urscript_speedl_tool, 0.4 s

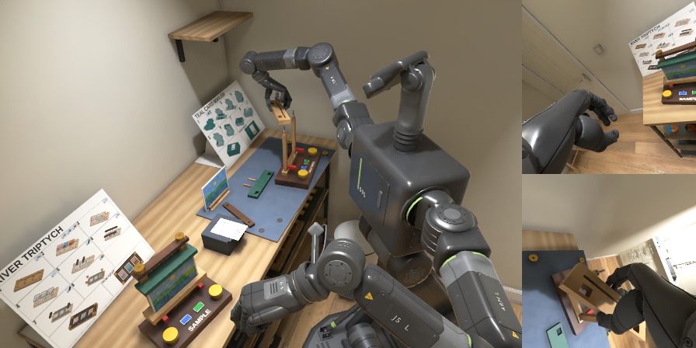R 21 713 1426, -1 97 -22, 98 5 18, 42, tips 15 19 124, 24 76 125, 7 77 125, -10 43 56, -22 42 51. L -55 633 392, -25 97 -2, 97 25 3, 12, tips 15 -33 124, 24 -61 126, 7 -60 126, -10 -40 66, -21 -39 60. Base. Camera 1860, -4 59 80, 100 7 0

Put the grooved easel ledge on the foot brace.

speedl(in_tool([-0.056, 0.101, -0.028, 0.09, 0.16, 0.92]), a=5) # right
rq_move(182) # right
set_thumb([0.000, 0.000, 0.000]) # right
set_index([0.000, 0.000, 0.000]) # right
set_middle([0.000, 0.000, 0.000]) # right
set_ring([0.000, 0.000, 0.000]) # right
set_little([0.000, 0.000, 0.000]) # right
speedl(in_tool([0.000, 0.000, 0.000, 0.00, 0.00, 0.00]), a=5) # left
rq_move(222) # left
set_thumb([0.000, 0.000, 0.000]) # left
set_index([0.000, 0.000, 0.000]) # left
set_middle([0.000, 0.000, 0.000]) # left
set_ring([0.000, 0.000, 0.000]) # left
set_little([0.000, 0.000, 0.000]) # left
set_base([0.000, 0.000, 0.000])
